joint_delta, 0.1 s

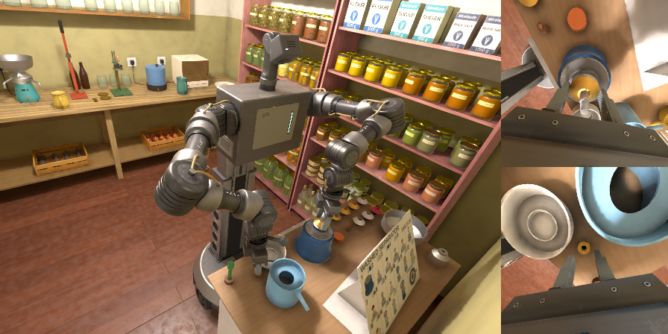R joints 93 43 -120 121 -58 -13 -81, 426 -267 914, 4 9 -99, 90 -43 0, 35. L joints 106 -1 -112 102 -65 11 70, 454 4 1014, 0 0 -100, 84 -54 0, 52. Torso joints 815. Base. Camera 817 -680 1685, -64 54 -55, 59 80 11

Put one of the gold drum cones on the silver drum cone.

R501500500501499501501500 L495499492500507493500498 T499 B500500500
